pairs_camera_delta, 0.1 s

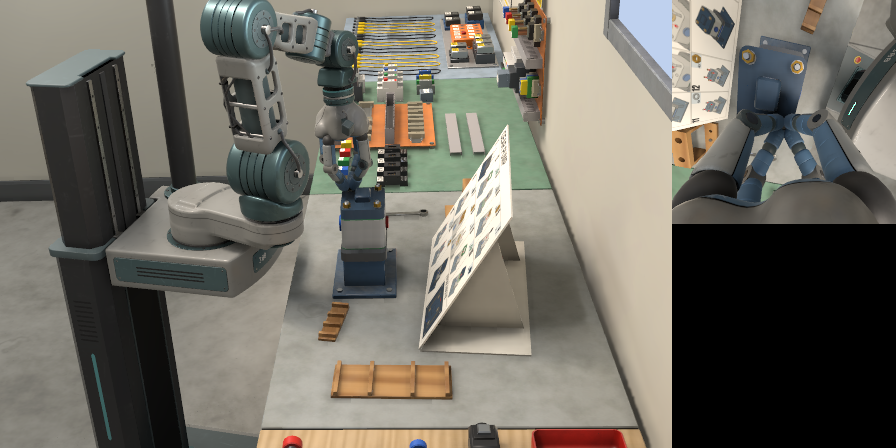R 23 -86 1799, 11 92 38, -79 -15 60, 6, tips 0 -12 158, 13 0 158, 0 13 158, -13 0 158. Base. Camera 1713, -5 -90 -44

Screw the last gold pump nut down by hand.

position x=+0 y=+3 z=+1 rotation rx=+2.9 ry=+25.9 rz=+10.9 grip=-6 thumb thumb_x=+0 thumb_y=+2 thumb_z=-1 index index_x=-2 index_y=+0 index_z=+0 middle middle_x=+0 middle_y=-2 middle_z=-1 ring ring_x=+2 ring_y=+0 ring_z=-1 | base forward=+0 left=+0 turn_left=+0.0
